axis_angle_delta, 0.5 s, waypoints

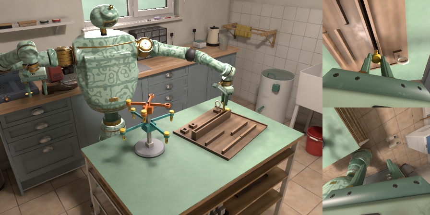R 336 -394 368, -1 0 -100, 1 -100 0, 60. L 384 650 141, 1 0 -100, -100 10 -1, 25. Base. Camera 1648 -263 904, -83 32 -47, 36 93 -1

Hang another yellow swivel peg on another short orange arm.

right position: 0.0 0.0 0.0
left position: 0.4 -9.8 9.2; rotation: -0.14 0.21 -0.97 1.9; gripper: 0.0
base: 0.0 0.0 0.0
